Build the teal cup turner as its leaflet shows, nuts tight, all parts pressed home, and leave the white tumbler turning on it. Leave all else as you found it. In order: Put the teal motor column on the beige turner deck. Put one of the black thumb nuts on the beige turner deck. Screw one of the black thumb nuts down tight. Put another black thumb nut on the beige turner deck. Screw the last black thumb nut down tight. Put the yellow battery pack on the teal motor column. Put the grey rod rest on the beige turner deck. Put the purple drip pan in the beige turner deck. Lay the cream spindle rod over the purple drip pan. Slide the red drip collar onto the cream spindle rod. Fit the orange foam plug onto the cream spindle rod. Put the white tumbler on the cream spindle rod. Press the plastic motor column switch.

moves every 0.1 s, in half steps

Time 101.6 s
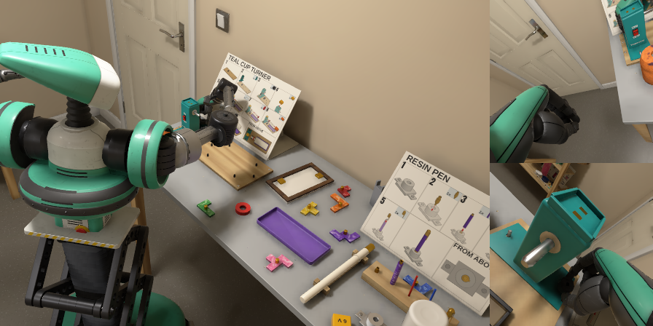C538 R472759658499600501421499561009t515531625i518565626m506545570r490542561l479541555e492704562 L374719619500600502464502407000t514456624i521446626m504447625r487449622l473447609e284682566

hold
Rt502498500i498501500
Rt501494500i499504500
Rt499495500i500504500
Rt494497500i506502500
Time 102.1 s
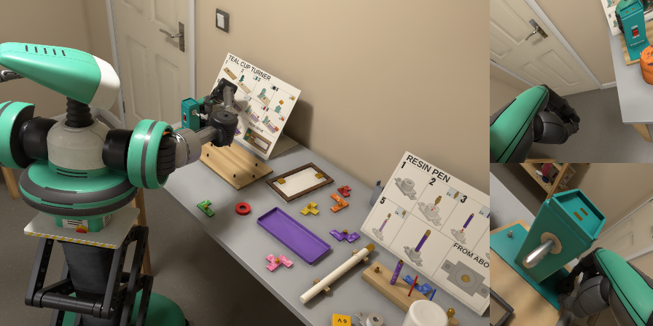C538 R471759658499600501421499561016t518526625i516569626m506545570r490542561l479541555e493704562 L374719619500600502464502407000t514456624i521446626m504447625r487449622l473447609e284682566

Rt487501500i512498500
Rt484506500i515494500
R500500500t488508499i511492499
Rt497510499i503491498
Rt507513499i495487497
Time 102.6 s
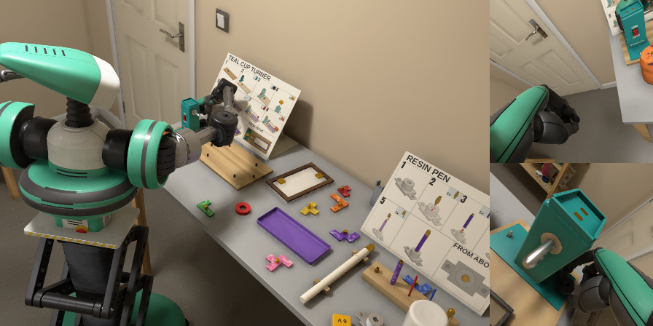C538 R471759658499600501421499561004t502535624i532562625m506545570r490542561l479541555e492704562 L374719619500600502464502407000t514456624i521446626m504447625r487449622l473447609e284682566

Rt512516498i491483495
Rt513509499i492486496
hold
Rt513509498i492486495
Rt513511496i492485494
